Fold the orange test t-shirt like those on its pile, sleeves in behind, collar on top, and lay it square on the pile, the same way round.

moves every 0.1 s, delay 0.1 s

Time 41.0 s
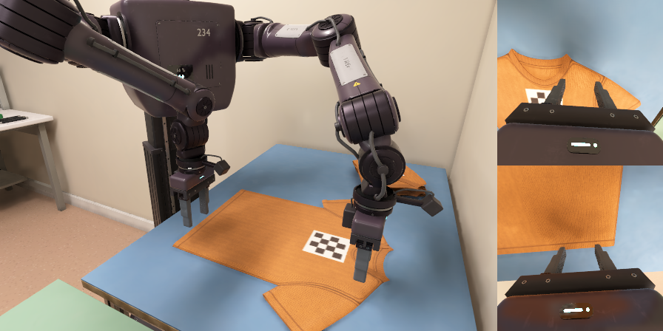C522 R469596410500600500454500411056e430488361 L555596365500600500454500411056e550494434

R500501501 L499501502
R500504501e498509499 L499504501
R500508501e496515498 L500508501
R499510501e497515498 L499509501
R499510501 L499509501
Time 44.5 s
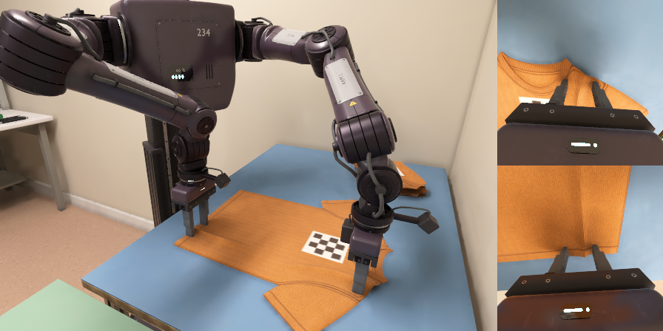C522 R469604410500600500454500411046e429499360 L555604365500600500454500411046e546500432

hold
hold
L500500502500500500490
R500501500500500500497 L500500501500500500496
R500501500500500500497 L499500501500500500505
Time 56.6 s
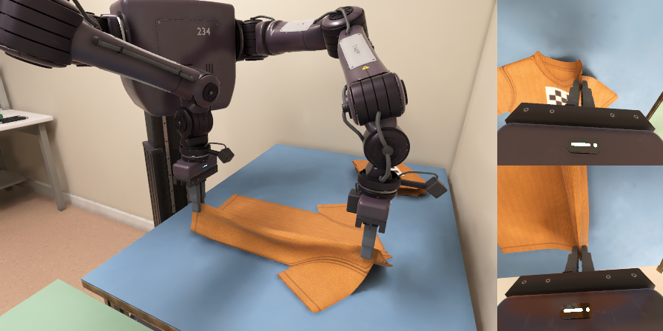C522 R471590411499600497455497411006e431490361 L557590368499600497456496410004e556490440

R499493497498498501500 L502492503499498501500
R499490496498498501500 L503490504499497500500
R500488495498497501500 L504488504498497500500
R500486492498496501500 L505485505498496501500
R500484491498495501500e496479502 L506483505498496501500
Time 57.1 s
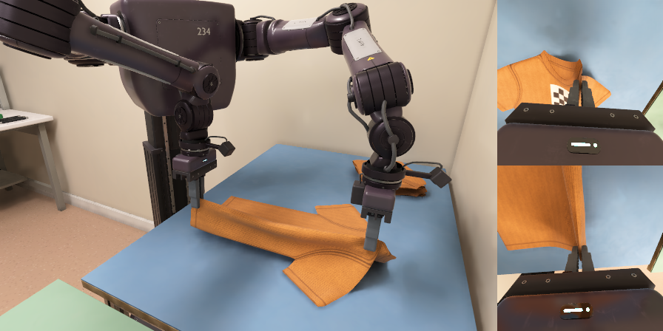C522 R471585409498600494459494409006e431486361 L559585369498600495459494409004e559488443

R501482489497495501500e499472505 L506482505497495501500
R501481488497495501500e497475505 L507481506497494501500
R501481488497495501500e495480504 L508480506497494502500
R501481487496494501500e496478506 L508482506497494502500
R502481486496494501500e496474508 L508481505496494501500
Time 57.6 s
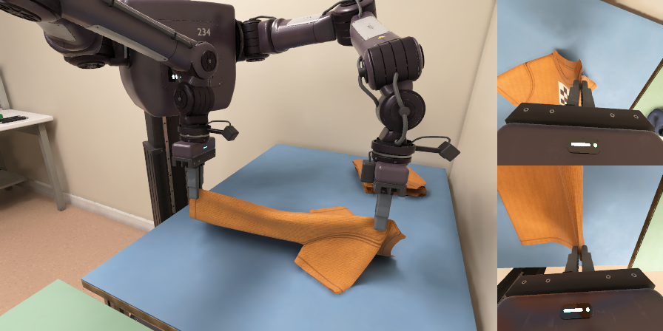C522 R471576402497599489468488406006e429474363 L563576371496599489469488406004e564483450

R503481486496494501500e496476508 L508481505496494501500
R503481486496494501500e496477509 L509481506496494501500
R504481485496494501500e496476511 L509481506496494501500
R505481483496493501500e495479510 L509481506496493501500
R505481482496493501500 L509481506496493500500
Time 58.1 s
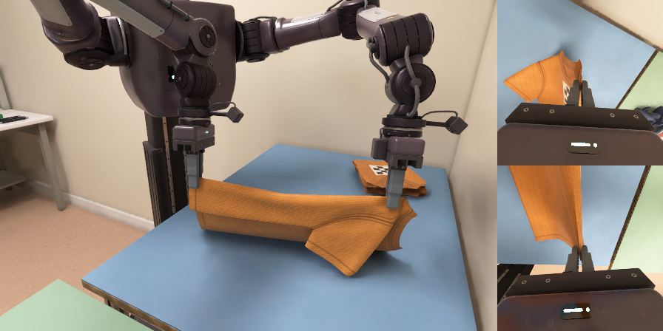C522 R473566394497598481480481404006e426460368 L568566374495598481480481404004e570480460

R506481482495493501500 L510481506496493500500
R507481481495492501500e496483510 L510480505495492501500
R508481480495492500500e496478514 L510480505495492501500
R508481480494493500500e495483511 L510481506495492500500
R509481480494493500500e495490506 L510480505495492500500
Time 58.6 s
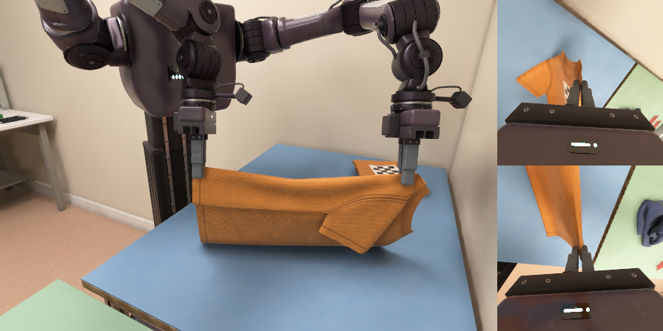C522 R478556383498596472494472404006e423450373 L574556377497596473494472404004e573477470

R510481478495492500500e495493505 L509481505495492500500
R510482478495492500500e495493504 L510481504495492499500
R511482479495492500500e496494504 L510482504495493499500
R511482479495493500500e497495503 L509482504496493500500
R512482479495493499500e497495503 L509482504496492500500
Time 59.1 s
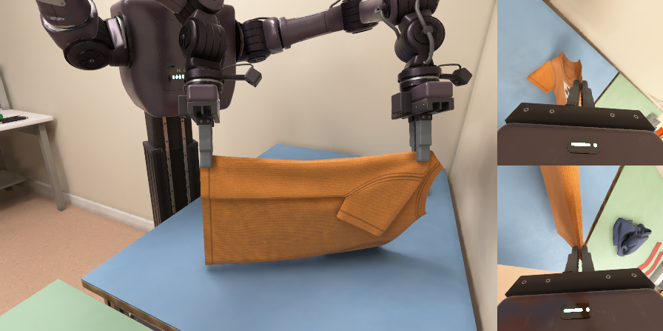C522 R484546371503593463508463407006e420445377 L580546379503593463507463407004e576476479

R512483480496493499500e498496503 L509483504496492499500
R512483480496493499500e499497503 L509484503496493499500
R513484480496493499500e500498502 L509483502496494499500
R513484480496493499500e501499501 L508483502496494499500
R514484480496494499500e501502499 L508484501497493499500
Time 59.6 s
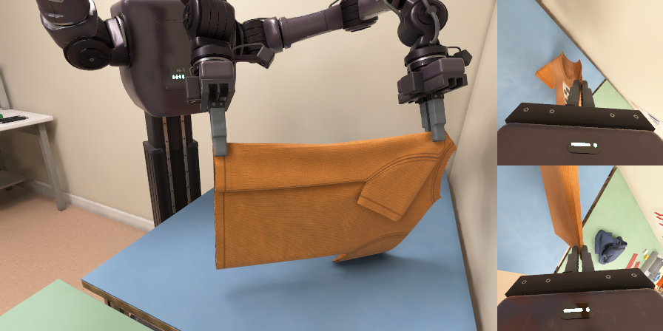C522 R492536360509590457520456412006e419443379 L586536380509590457519456412004e576475485

R514484480496494499500e501504497 L509484501497493499500
R514485480497494499500e502503497 L508484500497494499500
R515485479497494498500e503501499 L508485499497493499500
R515486480497494498500e504500500 L508485499497493498500
R514486481497494499500 L508485499497494498500
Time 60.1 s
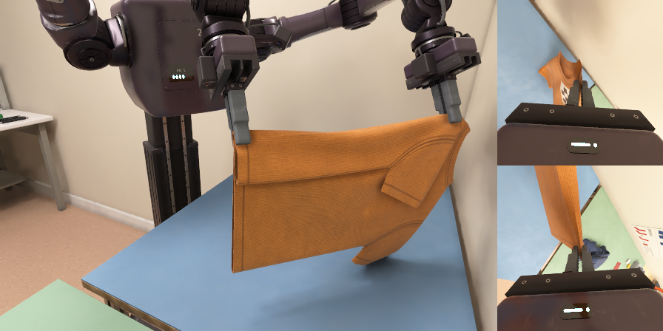C522 R501528348517587453529450418006e419443378 L592528381516587454530451418004e576473487

R514487482497494499500 L507486499497495499500
R513488483497495499500 L507488499498495499500
R513489484497495499500 L506489498498495499500
R512490485498496499500 L505490497498495499500
R510491486498496498500 L505491498498496499500
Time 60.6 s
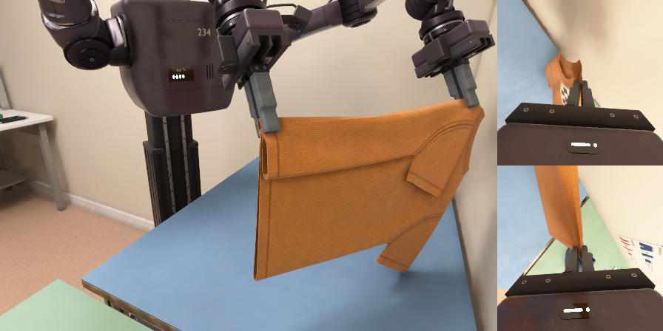C522 R509522338523584451537446424006e421444378 L597522379523584451536446424004e576472487

R509491488498496498500 L504491498498497499500
R507492490499497499500 L503492499499497499500
R507493491499498500500e508501502 L503493499499497499500e497494494
R506495492499498499500e508501502 L503494499499498499500
R505495494499498499500 L502495499499498499500
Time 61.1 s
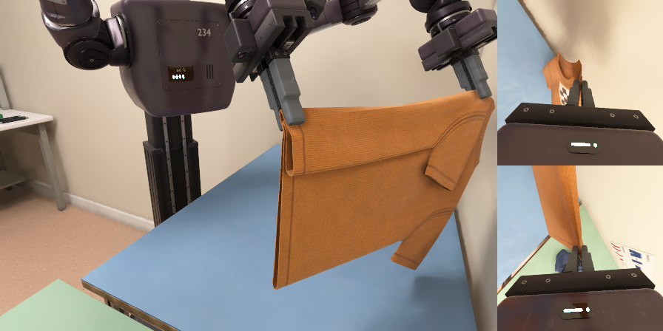C522 R515518332527583451540444428006e423444379 L600518378527583451540444428004e575470486

R503496495 L501495499
R502497496 L500496499499499500500
R501498498500499500500 L499497500
L499498501500499500500
R498499500
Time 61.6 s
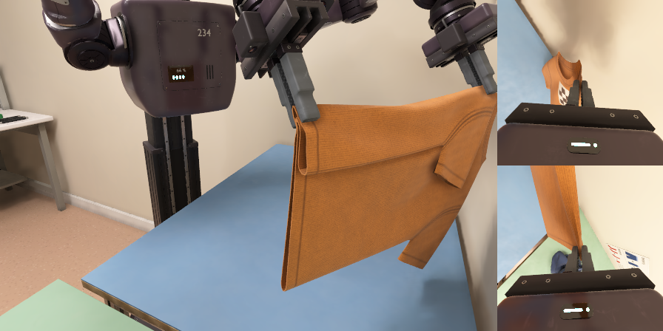C522 R518516329529582451542443429006e425445379 L601516377528582450542443429004e574469485

hold
R498499500
hold
hold
hold
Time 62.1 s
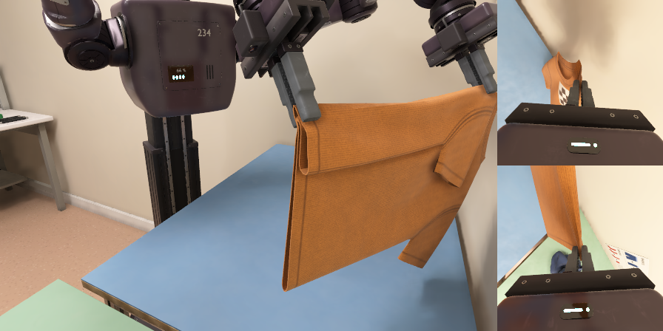C522 R518516328529582451542443429006e425445379 L601516377529582451542443429004e574469485

R497499501 L498499500
hold
R497499500
hold
hold
hold
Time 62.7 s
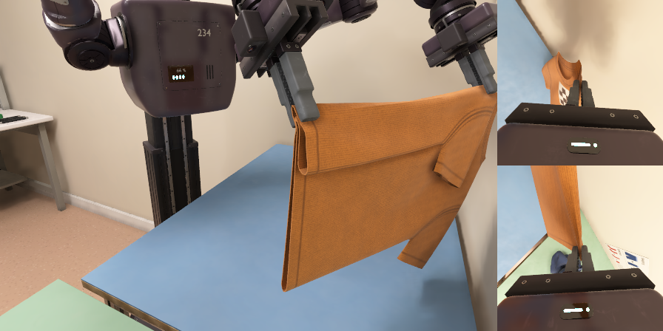C522 R517516328529582451542443429006e425445379 L601516377529582451542443429004e574469485

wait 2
R498500501 L497499501
R498501501499500499500 L497500502
R497503502 L497502503
R496505503 L496504504
R496506504500499500500 L495506505500499499500
R496508504 L494507507
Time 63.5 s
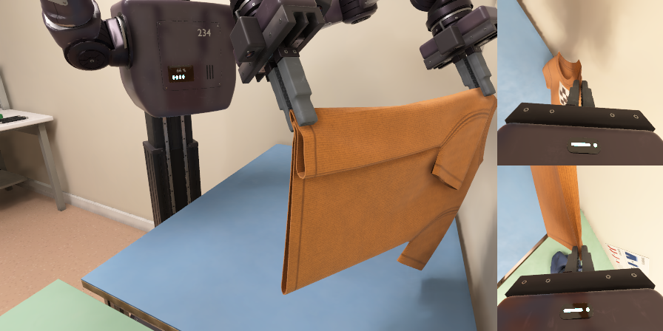C522 R517518329530581450541442430006e424445378 L600518378529582451542443429004e575470486

R494510505 L493509508
R493511507500499500500 L492510509
R493511509 L491512511500499500500
R492512510500499500500 L490513513
R491513511 L489513515500499500500
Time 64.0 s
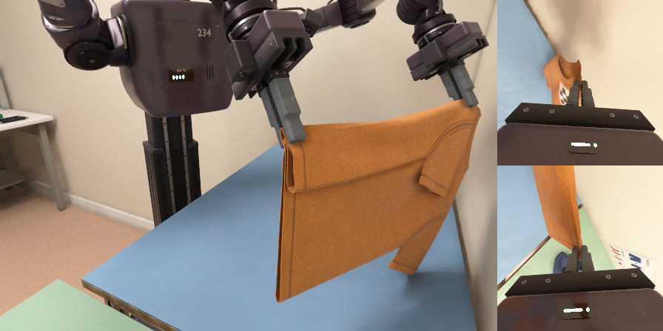C522 R515523332530582451543442430006e422446376 L597523383530582451542443430004e576473490

R491513511500499500500 L489512516500498500500
R491513512500498500500e497501498 L488512516500498501500
R490512512501498500500 L487512516501498501500
R489512513e495507493 L487511517
R490512513501499501500e494513489 L487511517501499500500
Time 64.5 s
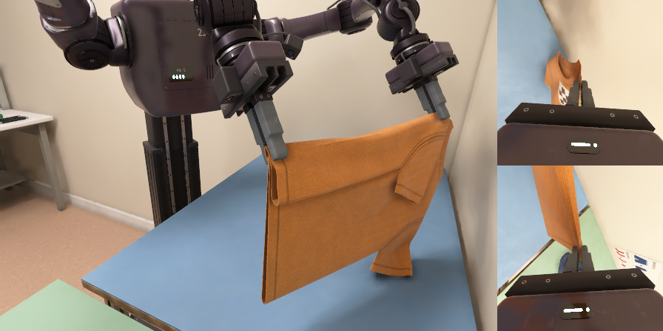C522 R510531338531582452545443431006e418447375 L592531391531582452545443431004e577476498

R490512513501498501500 L487512517500498500500
R490512513 L488512517500498500500
R490511513500499500500 L488511518501498501500
R490511513500498501500 L487511518
R490512513501498501500 L487511517501499501500
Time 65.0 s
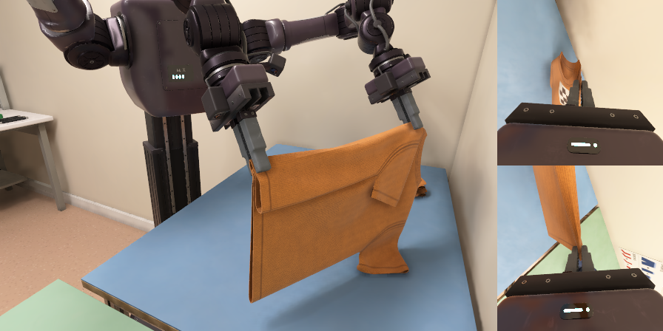C522 R506538345532583454547444432006e415451372 L585538400532583454547444432004e577480505

R490513512 L487512517501498500500
R490513512501499500500 L487512516501498500500
R490513512501498500500 L488513516
R491513512501498501500e500502498 L488513516501499501500e499502508
R491514512e502502499 L488513515501498501500
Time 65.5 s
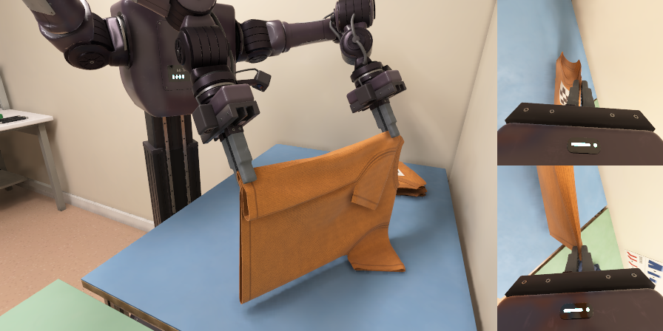C522 R501545352532584456549445432006e413453370 L579545409532584456549445432004e577484510

R491514512501499501500e501504498 L488513515501498501500
R490514511e500506496 L488515515
R490514510501499500500e500505496 L488514515501499501500
R490515511501498501500 L488514515501498501500
R491515511501498501500 L488514515501498501500
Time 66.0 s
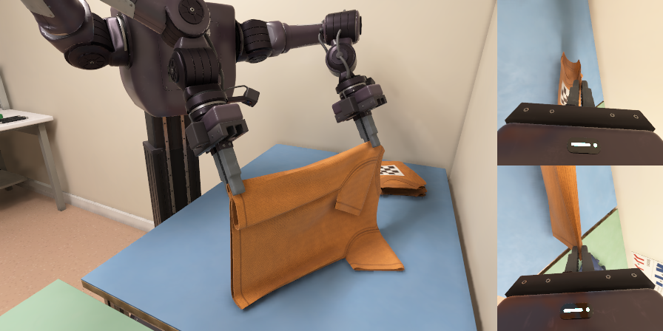C522 R497553358532585458552447433006e413455369 L573553417532585458552448433004e576486515

R491515512501499501500 L488515515502499501500
R491515511501499501500 L488515514502499501500
R491514510501498501500 L489513513
R494508506 L493507509
R497502503
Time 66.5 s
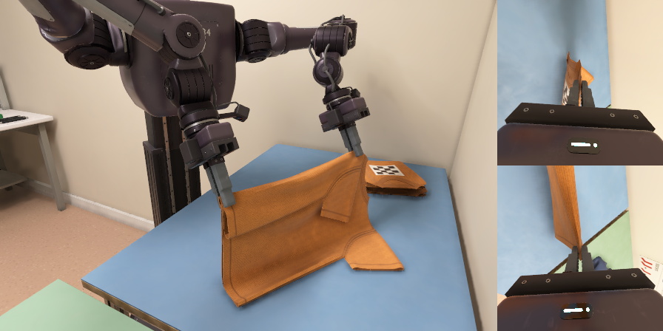C522 R492561364532586461555450433006e414458367 L567561425531587461554450433004e575489519

hold
L499500500
hold
hold
R499499500
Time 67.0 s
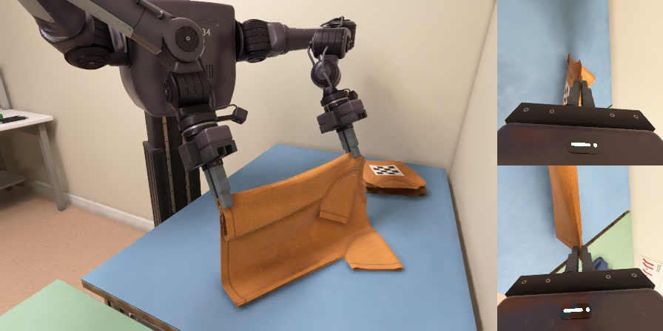C522 R492562364532587461555450433006e414459367 L567562426531587461554450432004e575490519

hold
hold
hold
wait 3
Le502504498
Le502508498
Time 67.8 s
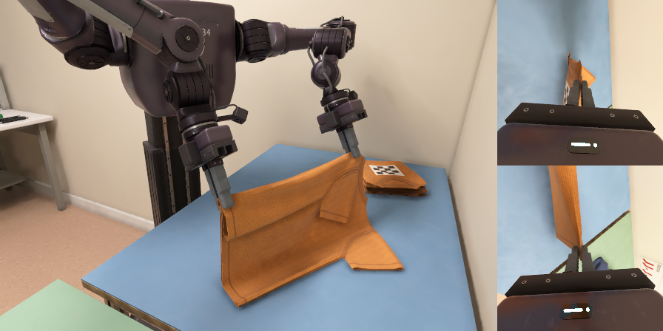C522 R492562364532587461555450433006e414459367 L567562426531587461554450433004e575490519

hold
Le501508497
Le502508497
Le502508497
Le502508497
Le502508497
Le502508497
Le502508497
Le502508497
Le502509497
Le502509497
Le502509497
Le502509497
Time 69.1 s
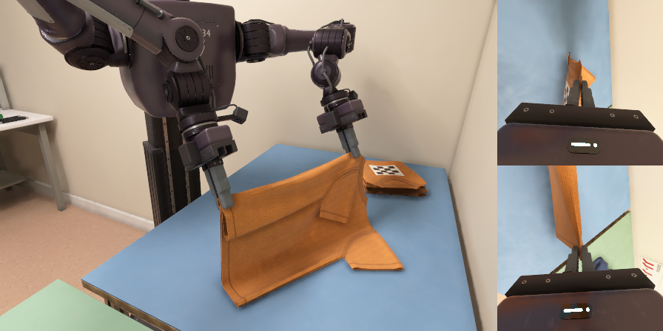C522 R492562364532587461555450433006e414459367 L567562426531587461554450432004e575492519

Le502509497
Le502509497
Re501501499 L498499501500499500500e497558497
R497500502501501500500 L498500502e496562497
R495502504 L498505507e494556502
R493505508501500500500 L498507513501496501500e494546507
R490508511501500501500 L496510520
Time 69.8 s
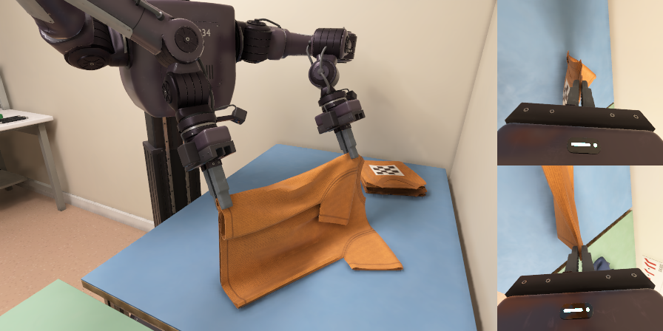C522 R491563365531587462555451432006e414459367 L565562424531587461553450431004e576498517

R488510514502500501500e501510496 L492514524502497502500
R487511516502500502500e499515493 L489516524502498502500
R486512516502501502500 L487514518502499501500
R486514516502501501500 L487513514502500501500
R487514515502500501500 L487514514502501502500
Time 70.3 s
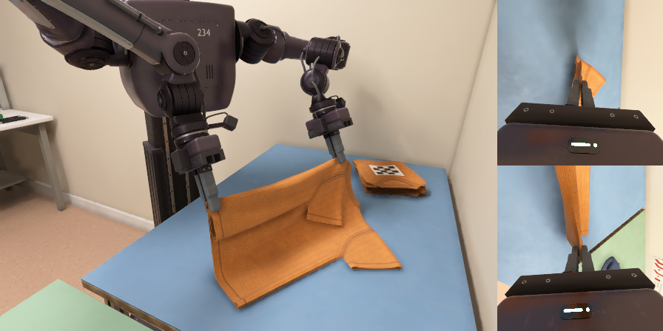C522 R485569373528589464555455430006e414464364 L560569434529589464556454431004e573504524

R488513515502500501500 L489512514502500502500
R491508511501500501500 L491508510
R494505507 L494505507501500501500
R495504504 L496504505
R495504504 L494504503501501500500e500506500
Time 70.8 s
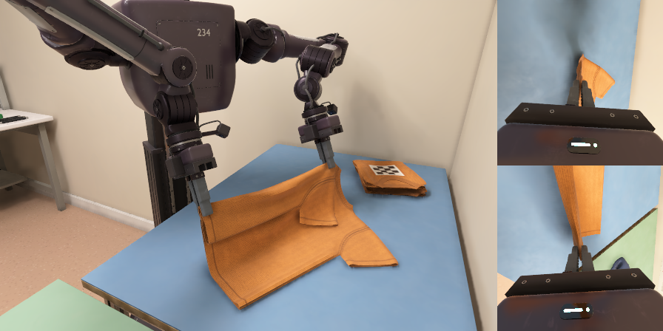C522 R480575379527590466556457429006e416467363 L556575439527590467557457430004e571501527

R495504505501501501500 L493504502e498515500
R495504505e500507498 L495504504e495519505
R494505506e497512497 L495505506500500501500e490529508
R493507508501500500500e497514496 L493507508e481546511
R492508510e501511496 L494509511501500500500e477547513
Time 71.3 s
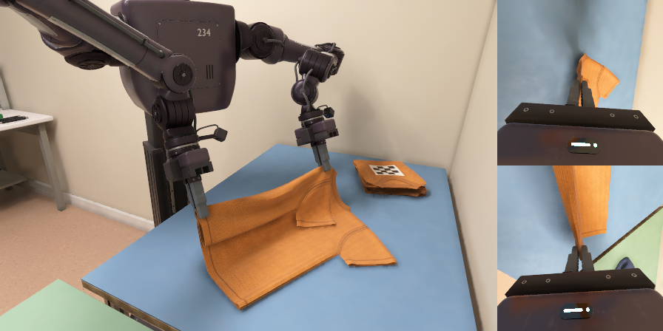C522 R478577382526591467556458428006e417470362 L553577441526591467556458429004e569509529

R491510510501500501500 L494511512502499500500e477538512
R489513512e506512497 L492513513502500501500e476530513
R488515514501500501500e502521495 L490516513e471528516
R487517515502500501500e501525495 L488517514501500501500e464530518
R488517514502501501500e504520497 L487515514501500501500e460527518
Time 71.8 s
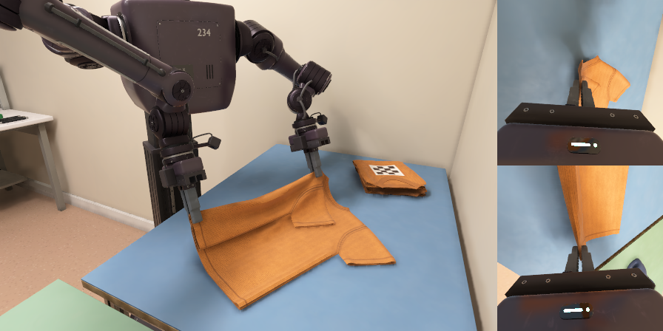C522 R473585388524592469557461427006e419478360 L549585447524592469557461428004e555529538

R488517514e506519498 L488516515502500501500e465513520
R489516514501500501500e502524497 L489517514e474497521
R489516513501500501500e498525497 L490516512501500500500e474494521
R490515511501500501500e500520499 L491515510501500501500e470499519
R491514510501500501500e501516500 L491513510e473496517
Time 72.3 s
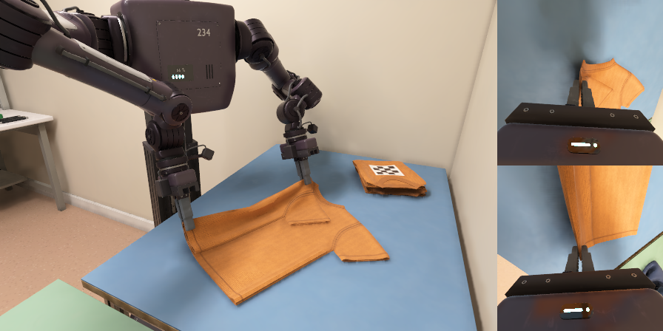C522 R467594395522593471557464426006e420490359 L544594454523593472558464427004e537534549

R492512509e497518500 L492512509e482489514
R493510508501500500500e494518500 L494510507501501500500e491489511
R495509507501501500500e495515500 L495508506e495491507
R496507505 L495507505
R496505504 L496505504
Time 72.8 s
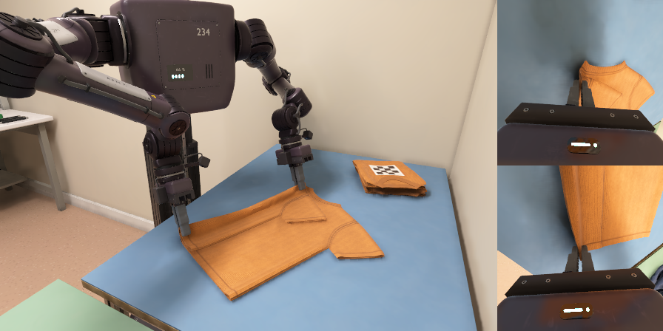C522 R464600400521594473557466425006e419499359 L541600458522594473557465426004e527529556

R497503503 L497503503
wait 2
R499500501
hold
L499500501
hold
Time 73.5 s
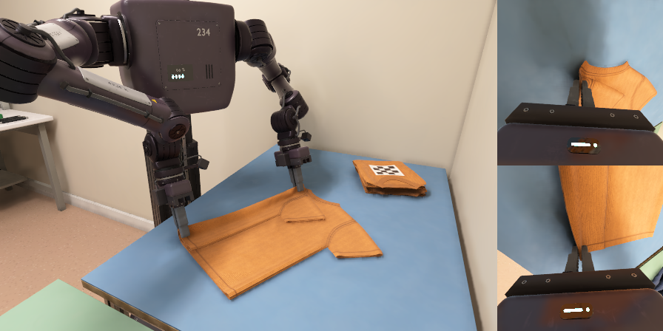C522 R463601400521594473557465425006e419501359 L540601459522594473557465426004e527527558

hold
R499500501500500500510 L499500501500500500512
R499499501
hold
R499499500
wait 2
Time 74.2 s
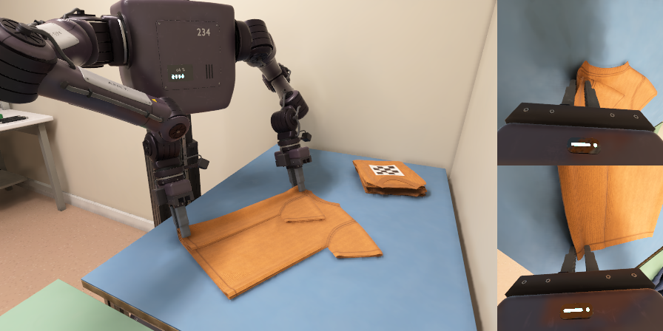C522 R463601400521594473557465425016e419501359 L540601459521594473557465426016e527526558

R499499501500500500514 L499499500500500500514
hold
R500498500 L499498501
R499497500501500501500 L498497501501500501500
R499496501503500502500 L498496500502500502500
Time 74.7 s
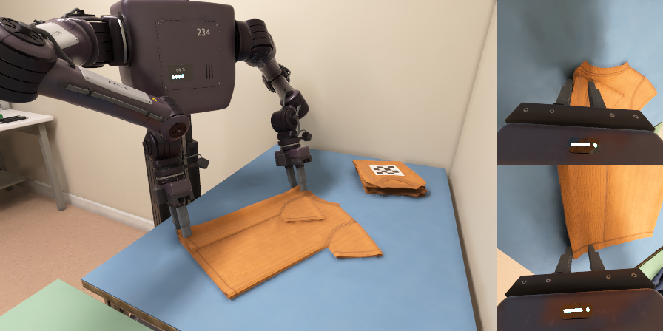C522 R463601400521594473557466425030e419501359 L540601459521594473557466426030e527527558

R499494501505500503500 L497494499504500504500e513529477
R499492501506500504500 L497492499505501505500e538520467
R499491501506500505503 L500491500507501505503e567495463
R499490500507500505500 L501491502508500505500e581469459
R500489499507500505505 L502490503509499505505e572459459
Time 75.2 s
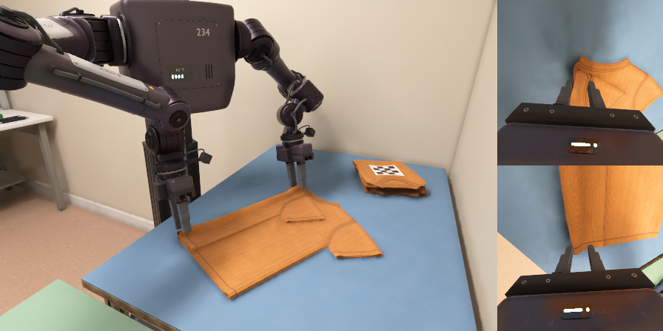C522 R463597401514598483559478422030e416497358 L539597458514597481559477423030e542534545

R500489499506500505500 L500489501508500505500e552463464
R500488498505500504500 L501487500506500505507e534466472
R501489497504500503500 L503488500505500504500e523473479
R503490496503500502500 L504490497504500502500e517481482
R504491495503500502504 L504491494502499502500e512484484
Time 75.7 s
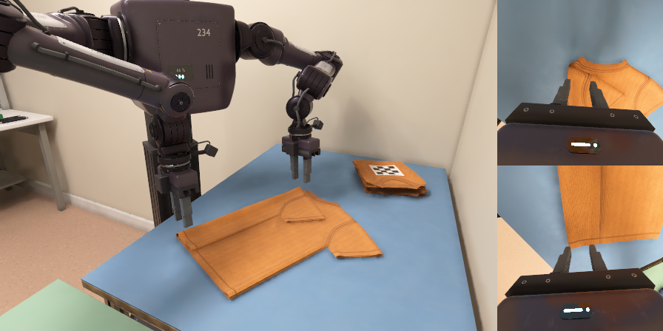C522 R464591399506600493560490421035e413491358 L541591458506600493560491421037e568515528

R505492493 L505492491502500502500e511487485
R505493492502500501500 L506492490502500501500e510490483
R505492492502500501500 L506491489502500501500e509491483
R506491490502500501500 L506491487502500502504e508490481
R509491487501500502500 L509491483e508487478
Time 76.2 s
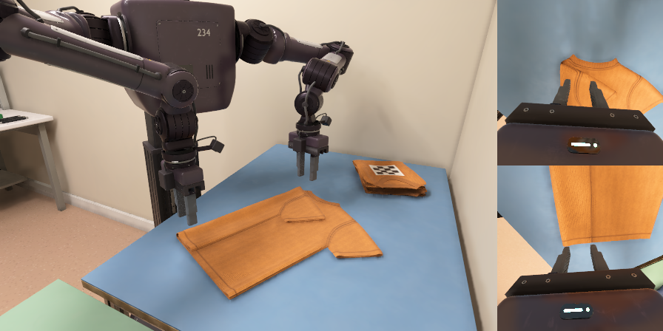C522 R467587395503600497560495421039e411488358 L544587453503600497561496421037e574507520

R511491484501500502505 L512490479501500501507e509485478
R514490481502500501500 L515488475502500501500e509487475
R516489479502500501507 L516488472502500501509e507489470
R516489478 L516489472e505490472
R515490480 L515490474e504489477
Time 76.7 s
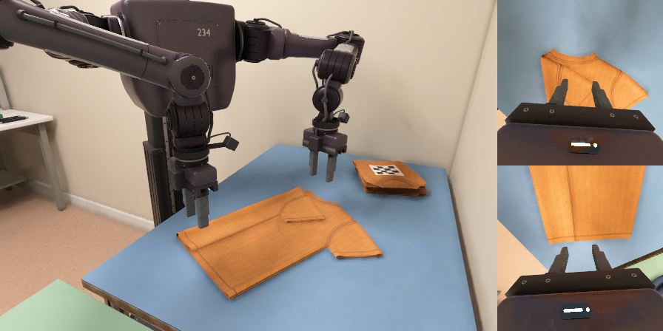C522 R475581385500600500560500420046e412485358 L552582440500600500561500421046e578500507

R512493483500500500500 L512492478500500500500e503489479
R509495487 L509494483e502491482
R506496491 L506495488e501493487
R504497495500500500500 L503497493e501496491
R501498498 L501498497e501498495
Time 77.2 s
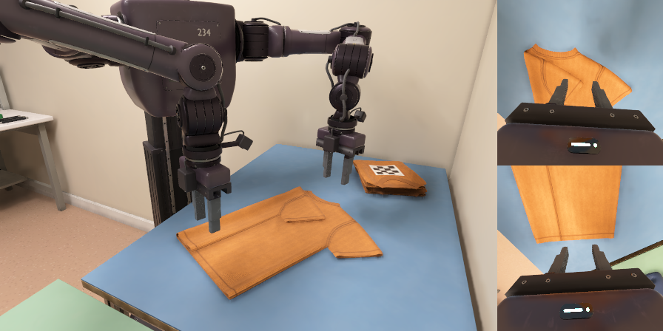C522 R481578377500600500561500420046e415482359 L558579430500600501561500421046e579495498

Le501499497
hold
hold
R500501498 L500500496
R502502496500500500497 L501500490e501496488
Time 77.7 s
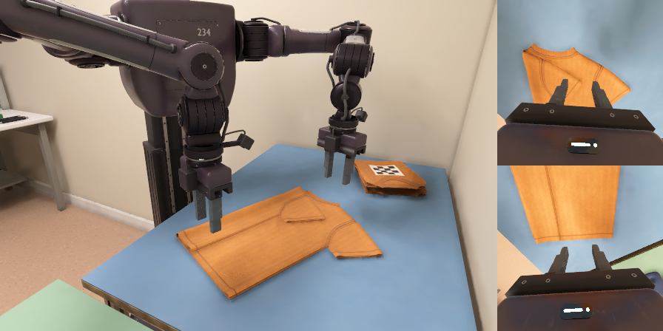C522 R482578377500600500560500420046e415482359 L558579429500600500561500421046e579494497

R506505492 L504501482e500490480
R508508488 L506503476500500500497e499487474
R509510486 L507505472e497486469
R510511486500499499497 L508507470e495488466
R509512486 L508509471e495494470
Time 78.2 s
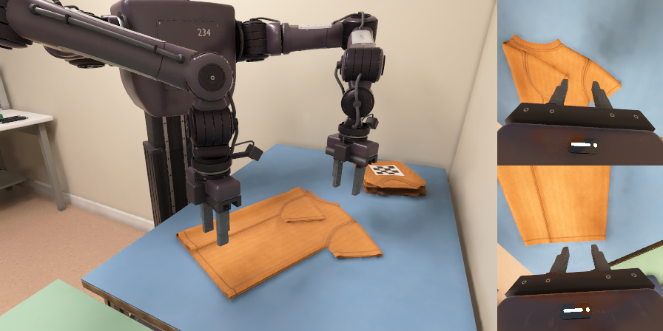C522 R486582371500600501561501420040e419484359 L562581417500600501561501421043e579489486

R508512487 L507511473e494501471
R508513489 L507513475e494506473
R508514490499500500497 L506514476499501500496e493507474
R506515490 L506515477
R505515491 L505515479
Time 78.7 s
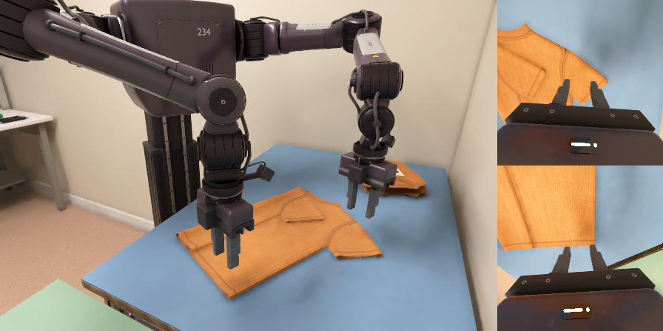C522 R491590364500600500561500421037e424488359 L566588402500600500561501420039e576489471

R505513492 L504515484
R503513495 L503516487
R502510497 L502515490
R501508498 L502511493
R500506498 L501507496
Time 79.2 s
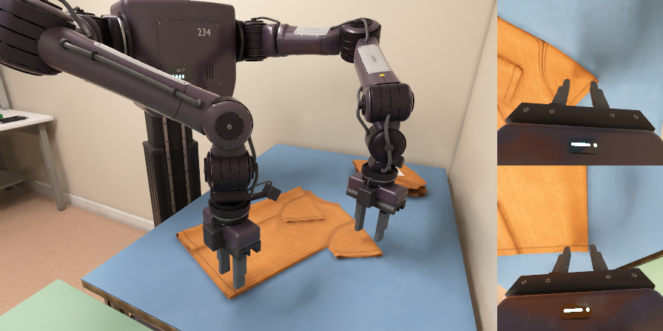C522 R494597360500600500561500421037e428492360 L569597394499600500561501420039e572494461

R500503499 L500504498
hold
hold
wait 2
R498503501 L499502501
R498506501 L500506501
